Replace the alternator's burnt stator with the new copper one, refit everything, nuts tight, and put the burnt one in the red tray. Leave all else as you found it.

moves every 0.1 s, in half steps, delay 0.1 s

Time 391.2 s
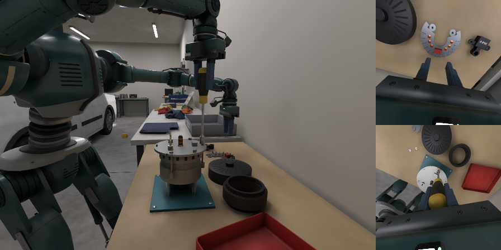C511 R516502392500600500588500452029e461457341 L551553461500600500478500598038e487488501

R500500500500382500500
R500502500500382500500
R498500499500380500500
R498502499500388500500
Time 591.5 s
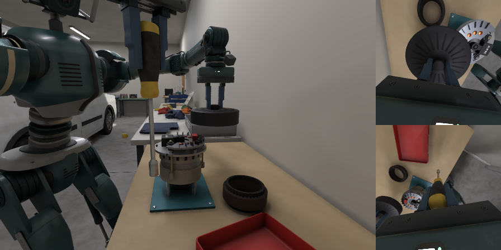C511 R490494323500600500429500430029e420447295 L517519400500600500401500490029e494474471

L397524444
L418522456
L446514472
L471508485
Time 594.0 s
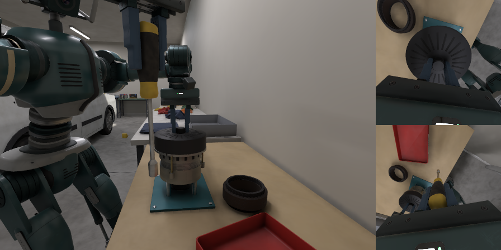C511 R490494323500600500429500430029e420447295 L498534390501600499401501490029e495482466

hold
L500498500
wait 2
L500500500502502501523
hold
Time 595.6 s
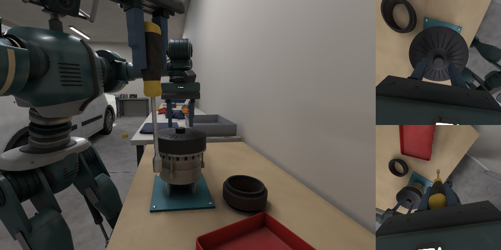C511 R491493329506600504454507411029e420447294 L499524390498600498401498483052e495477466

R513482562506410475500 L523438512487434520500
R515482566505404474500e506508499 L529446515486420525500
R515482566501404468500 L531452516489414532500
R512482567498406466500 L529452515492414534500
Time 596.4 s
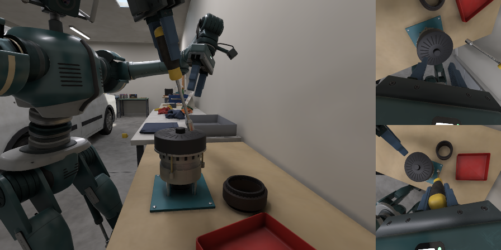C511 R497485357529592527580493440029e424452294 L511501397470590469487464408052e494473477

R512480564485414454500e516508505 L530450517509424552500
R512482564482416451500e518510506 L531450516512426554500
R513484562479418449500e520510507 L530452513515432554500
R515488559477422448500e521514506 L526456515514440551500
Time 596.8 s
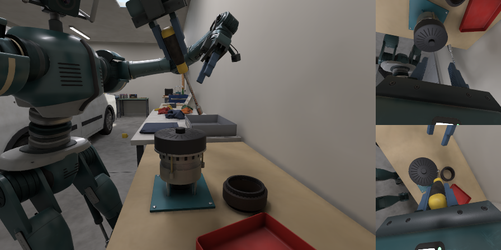C511 R499482370538585537592462493029e428454296 L517491400458580457543476413052e493471477

R517494558475422444500e522516507 L522464511512452544500
R521504556474428445500e524518508 L516476509509468532500
R531522561483452462500e537516521 L508488503506486515500
R539538567492476481500 L502496501502496504500
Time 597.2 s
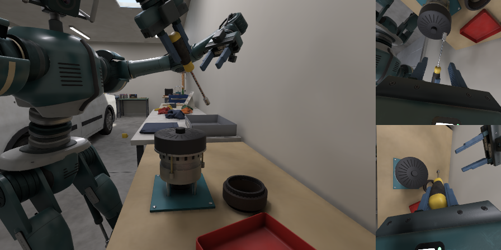C511 R504483384548575546558434548029e434457298 L521484402451571449572500430052e493469476

R536544555496492492500
R526536532
R515520514
hold
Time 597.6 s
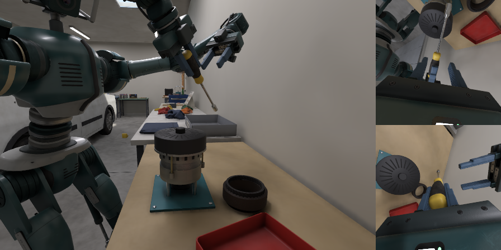C511 R510490393548574547553433551029e442459304 L521484402451571449572500430052e493469476

hold
R498500499 L500500500
L498502496
L484518485
L468534473500498500500
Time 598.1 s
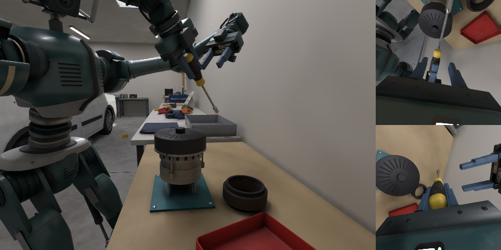C511 R510490393548574547553433551029e442459304 L520486401451571449572500430052e493470476

L463544467
L465546466
L470542470
L476534475
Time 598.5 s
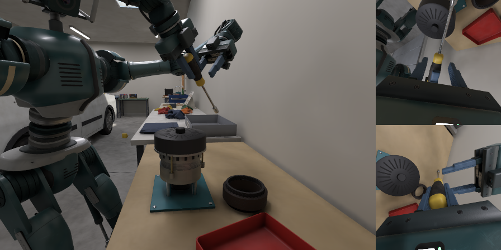C511 R510490393548574547554433551029e442459304 L513494394451571449572500431052e494475479

L486518485
hold
L500500500
L500500500498500499460
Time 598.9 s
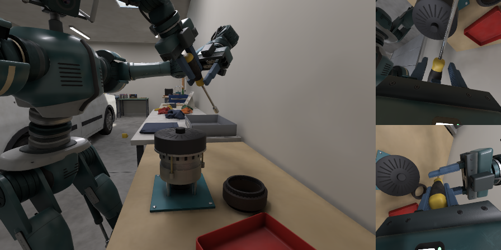C511 R510490393548574547554433551029e442459304 L511497392451571449572500431052e494477479

L500500500500500500460
L499500502500500500460
L500500500500500500460
L500500500500500500467
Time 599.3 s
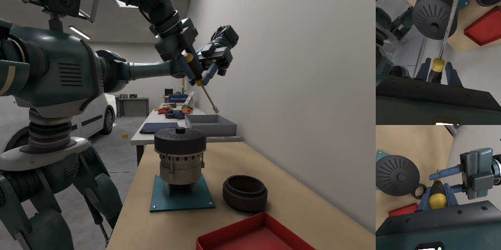C511 R510490392548574547554433551029e442459304 L510498392451571448572499431027e494477479

hold
hold
hold
R499500502500500500513
hold
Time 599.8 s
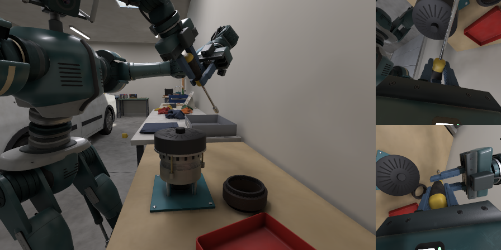C511 R510490393548574547554433551035e442459304 L510498392451571449572499431026e494477479

R500500500
hold
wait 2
R487480488
R472458471
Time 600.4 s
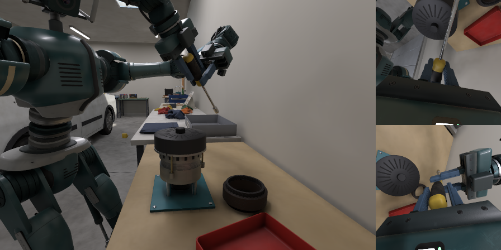C511 R510490392548574547554433551042e441459303 L510498392451571449572499431026e494477479

R456438449500500503500 L500498500
R448440433500504507500 L502500504500500497500
R456472409493514522500e447486467 L519512522503506490500
R466510389485522539500e460490477 L539526545507514478500
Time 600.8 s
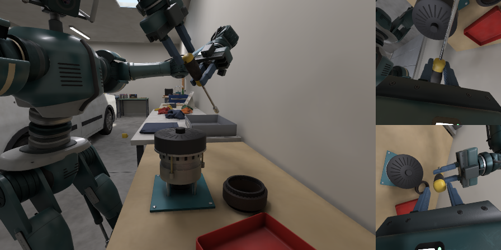C511 R501478380547576545558435550042e430456296 L511498393452571449572498431026e494477480

R474534378482528547500e470498483 L562540567512524464500
R477542375481532546500e476502485 L577548584515530456500
R477542372479534544500e481502488 L583552593519534454500
R477542375477534540500e486500492 L585552597522538454500
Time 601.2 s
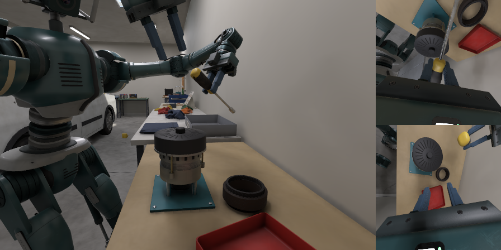C511 R495486350524594523587468538042e424456292 L527509410468589467552487416026e493475482

R477540378475532539500e489500494 L585552597524540455500
R478536383476532535500e494498498 L585552597527540458500
R483528410479526524500e498500499 L578560586529540462500
R489520439484518518500 L568570576528538466500
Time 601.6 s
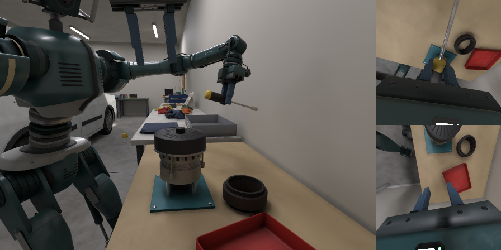C511 R491493329505600506597493522042e422456291 L543518428488599488525491404026e493474484

R494510468490508510500 L549592555518526479500
L529612532
R501500498 L514626515
L505624504501500498500
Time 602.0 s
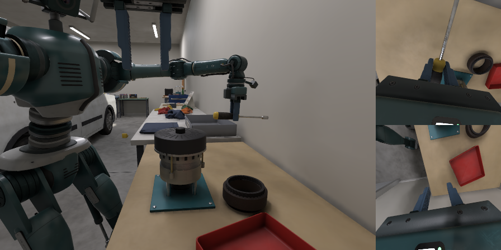C511 R490494323500600500599500517042e422457291 L552543439499600499510499400026e493484485

L501622498
L498614499
L500588500
L500560500
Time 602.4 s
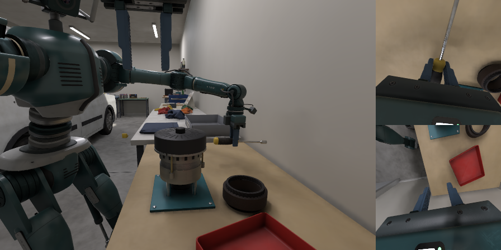C511 R490495323500600500599500517042e423457291 L552567439499600500509500400026e493495482

L500528500
hold
hold
hold
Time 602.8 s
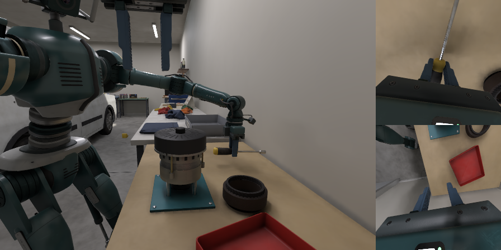C511 R490495323500600500599500517042e423457291 L552571439500600500509500400026e493497481

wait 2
L500522500501498498500
L503546500
L503550500
L503540500500500497500
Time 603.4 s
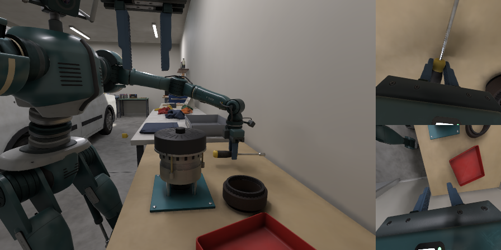C511 R490495323500600500599500517042e423457291 L552578439500600500510500401026e492501478

L500530500
L500522500
L500510500
hold
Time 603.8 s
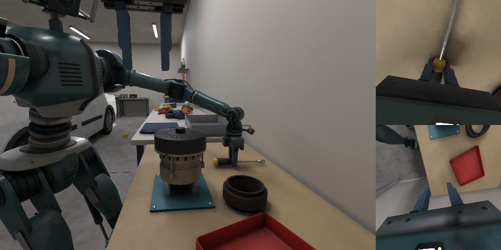C511 R490494323500600500599500517042e423457291 L553583439501600500510500401026e492503477

L500500500
hold
hold
L500498500500500500519
hold
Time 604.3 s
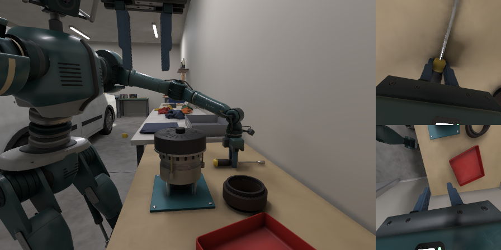C511 R490495323500600500599500517042e423457291 L552583439501600500510500401026e492503477

hold
hold
hold
hold
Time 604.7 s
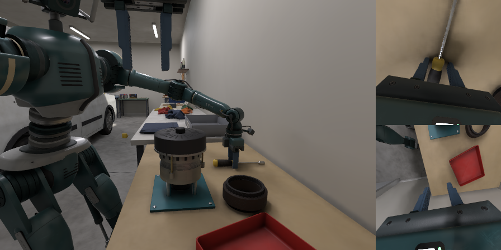C511 R490494323500600500599500517042e423457291 L552583439501600500510500401045e492503477

L500474500
L500442500
L500410500e505446529
L498392499
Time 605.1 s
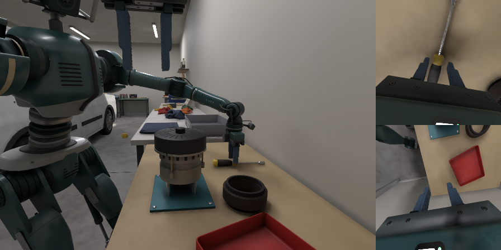C511 R490494323500600500599500517042e423456291 L553572439502600500510500401045e493497481

L500382500
L500380500
L500376500
L497378500
